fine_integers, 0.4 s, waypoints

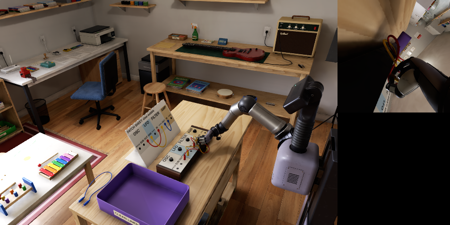R 590 -176 74, 92 26 -28, -26 96 3, 2, tips 14 28 90, 15 49 91, 6 37 57, -8 35 51. Base. Camera 143 1022 1068, 40 -76 -52, -90 -44 -4
59043,-17628,7376,-2278,18494,2148,180,1364,2836,9002,1537,4851,9107,556,3699,5747,-809,3477,5117,0,0,0

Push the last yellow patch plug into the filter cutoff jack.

59022,-17648,7307,-2278,18521,2143,1521,1448,2172,9062,1340,6194,9096,555,3645,6283,-810,3388,5553,-2,4,1
